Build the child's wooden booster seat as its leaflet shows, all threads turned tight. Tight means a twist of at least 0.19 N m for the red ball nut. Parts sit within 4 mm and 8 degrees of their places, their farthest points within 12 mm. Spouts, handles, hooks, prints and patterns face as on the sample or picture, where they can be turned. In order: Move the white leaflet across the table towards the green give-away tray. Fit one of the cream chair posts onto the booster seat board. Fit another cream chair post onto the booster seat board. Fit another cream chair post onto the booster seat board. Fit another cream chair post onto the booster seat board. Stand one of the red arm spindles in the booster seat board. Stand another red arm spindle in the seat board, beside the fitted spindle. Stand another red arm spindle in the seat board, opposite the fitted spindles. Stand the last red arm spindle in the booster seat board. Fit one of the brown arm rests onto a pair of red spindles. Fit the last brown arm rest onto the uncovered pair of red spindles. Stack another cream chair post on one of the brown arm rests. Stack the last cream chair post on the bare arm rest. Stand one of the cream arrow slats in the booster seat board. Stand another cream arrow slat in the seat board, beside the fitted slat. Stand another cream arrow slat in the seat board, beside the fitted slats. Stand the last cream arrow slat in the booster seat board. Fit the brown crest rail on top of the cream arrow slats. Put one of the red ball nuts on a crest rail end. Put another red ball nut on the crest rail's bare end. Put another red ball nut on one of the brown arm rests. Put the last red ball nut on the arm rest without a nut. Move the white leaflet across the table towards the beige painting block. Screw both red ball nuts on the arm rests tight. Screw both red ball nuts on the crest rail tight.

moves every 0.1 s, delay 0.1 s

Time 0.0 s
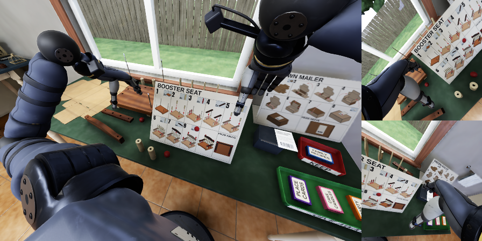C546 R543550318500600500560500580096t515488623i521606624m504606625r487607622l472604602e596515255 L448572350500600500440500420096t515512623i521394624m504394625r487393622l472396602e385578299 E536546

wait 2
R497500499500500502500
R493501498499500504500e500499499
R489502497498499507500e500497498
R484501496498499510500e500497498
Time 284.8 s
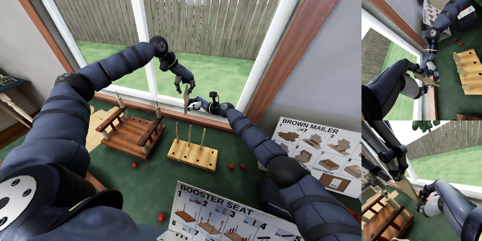C546 R509612386413549505501493600012t515534624i523561625m506561625r490541566l479539560e574588283 L504584383497600508400498492023t515472624i524434626m507434625r490460566l478461560e419551335 E524546

Rt500504500i500496500m500496500
Rt500504500i500496500m500496500
Rt500505500i500496500m500496500
Rt500500499i500495500m500501500 Lm500500499
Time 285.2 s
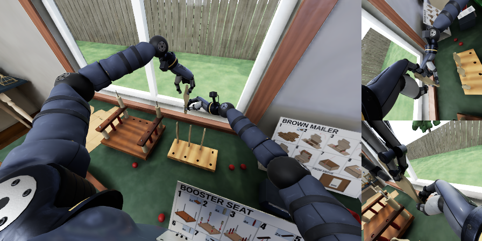C546 R509612386413549505501493600006t515537625i524557625m506558625r490541566l479539560e574588283 L504584383497600508400498492023t515472624i524434626m507434625r490460566l478461560e419551335 E524546

Rt500505498i500499499m500498499
Rt501512496i499496498m500495498r500500498l500500498
Rt502519493i498494497m500492496r500500497 Lm501500500
Ri498493497l501500497
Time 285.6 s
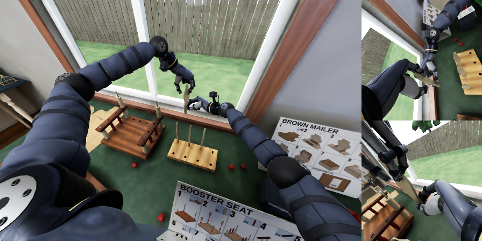C546 R509612386413549505501493600004t515538624i524556625m506557625r490541565l479539559e574588283 L504584383497600508400498492023t515472624i524433626m506434625r490460566l478461560e419551335 E524546

Ri499492497m499492496r500500497 Li499500499
Ri499492497r500500497l501501498
Rl500500498 Lm501500501
Rr500500497l500500498
hold
Rr500501497l500501498 L500497499i499501500
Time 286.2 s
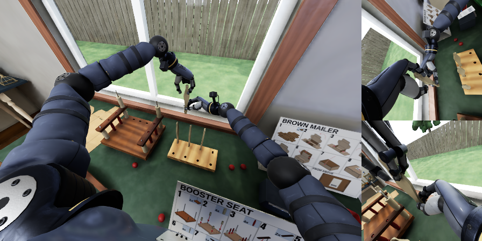C546 R509612386413549505501493600003t515539624i524556625m506557625r490540559l479540554e574588283 L504584383497600508400498492024t515472624i524433625m506434626r490460566l478461560e419551335 E524546

L500492499m501501500
L500486498
Rr499501498l500501498 L501483498i499501500
L501483498
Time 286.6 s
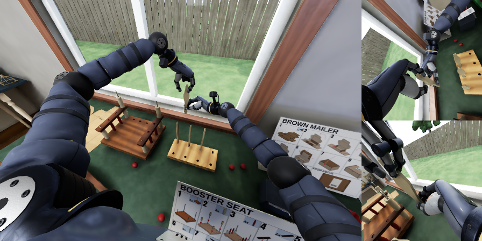C546 R509612386413549505501493600003t515539624i524556625m506557625r490541558l479541553e574588283 L504580382497600508400498492024t515472624i524433625m506434626r490460566l478461560e419550335 E524546

L501483498i499502500
L500480498500499500500
L500475497i501500500m499500499
L501476497500495500500i501500500e501487499
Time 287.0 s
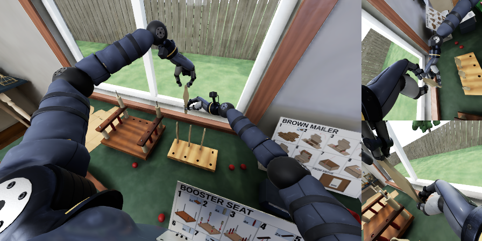C546 R509612386413549505501493600003t515539624i524556625m506557625r490542556l478541551e574588283 L504572382497600508400498491023t515472624i523434625m507434626r490460566l478461560e421547335 E524546

L501487498500490499500m499499500e494490496
L501496499501486498500
R499500500 L501500499501485498500
L501500499501485498500
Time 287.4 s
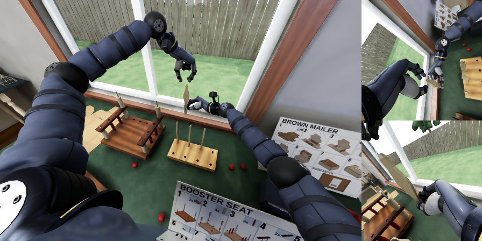C546 R509612386413549505501493600003t515539624i524556625m506557625r490542556l478541551e574588283 L505567381498600508404500472023t515472624i524434625m506434625r490460566l478461560e418543334 E524546

L501500499501486498500
L501500499501486498500
L501500499501485498500
L501500500501485499500
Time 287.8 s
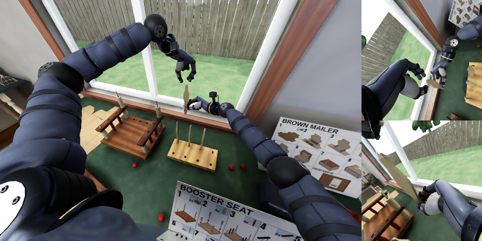C546 R509612386413549505501493600003t515539624i524556625m506557625r490542556l478541551e574588283 L505567381499600509411503454023t515472624i524434625m506434625r490460566l478461560e416543333 E524546

L501501500501485499500
L502501499501485498500
L502500499501485498500
L501500499501486498500
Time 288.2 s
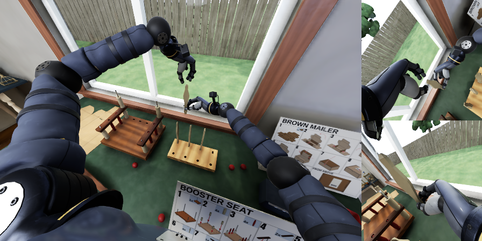C546 R509612386413549505501493600003t515539624i524556625m506557625r490542556l478541551e574588283 L506567381499599510424506435023t515472624i524434625m506434625r490460566l478461560e416542332 E524546

L501500499501486498500
L501500499501485498500e503493500
L502500499501485499500
L502500499501485499500
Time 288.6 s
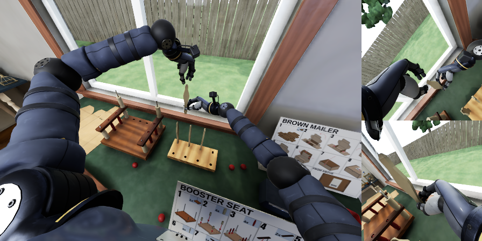C546 R509612386413549505501493600003t515539624i524556625m506557625r490542556l478541551e574588283 L507567381500599512443510418023t515472624i524434625m506434625r490460566l478461560e417539332 E524546

L501500499501485498500
L501501499501486498500
L501501500501486499500
L501500500501485499500
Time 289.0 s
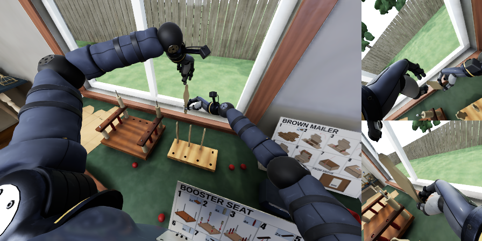C546 R509612386413549505501493600003t515539624i524556625m506557625r490542556l478541551e574588283 L507567380500599513464512408023t515472624i524434625m506434625r490460566l478461560e420538334 E524546

L502500499501485498500
L502500498501485498500
L501500499501485498500
L501500500501486499500
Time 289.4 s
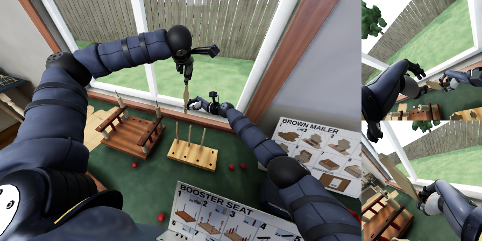C546 R509612386413549505501493600003t515539624i524556625m506557625r490542556l478541551e574588283 L507567380500599515483514402023t515472624i524434625m506434625r490460566l478461560e424538335 E524546

L501501500501486499500
L502500499501488499500e511494502
L502500499500491499500
L500499499500494499500
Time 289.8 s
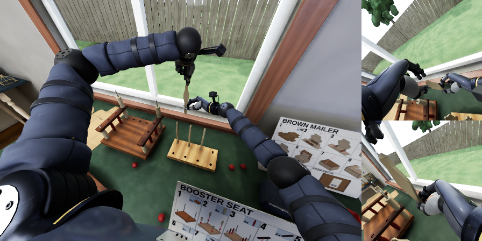C546 R509612386413549505501493600003t515539624i524556625m506557625r490542556l478541551e574588283 L508567380499599516504516401023t515472624i524434625m506434625r490460566l478461560e430535336 E524546

hold
L500500500
hold
hold
hold
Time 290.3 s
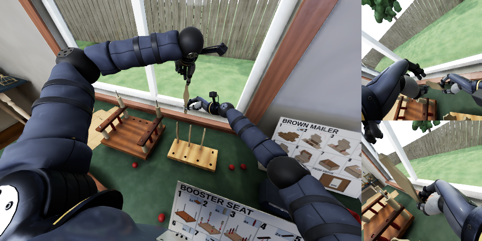C546 R509612386413549505501493600003t515539624i524556625m506557625r490542556l478541551e574588283 L508567380499599516507516401023t515472624i524434625m506434625r490460566l478461560e431535336 E524546

hold
L500501499
Rt502515495i498491497r500501500
hold
hold
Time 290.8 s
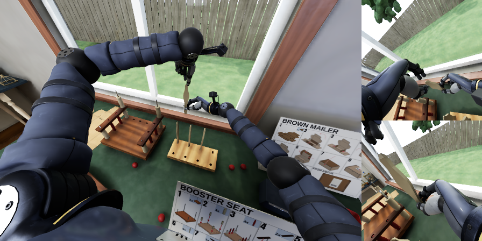C546 R509612386413549505501493600003t515538624i524556625m506557625r490542556l478541551e574588283 L508568380499599516507516401023t515472624i524434625m506434625r490460566l478461560e431536336 E524546

L499508502
L499518504499500499500
L498525505
L498527506499501499500
